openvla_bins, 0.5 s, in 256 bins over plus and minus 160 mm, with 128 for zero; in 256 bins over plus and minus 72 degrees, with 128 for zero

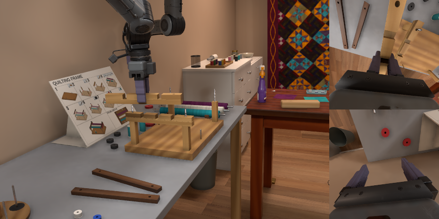R -167 -248 1823, 6 96 26, -42 26 -87, 94. L -70 -39 1057, 6 96 26, 27 -27 92, 24. Base. Camera 1262, -6 -96 -26

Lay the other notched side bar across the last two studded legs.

128 128 128 128 128 128 255 128 124 127 128 128 128 1 128 128 128
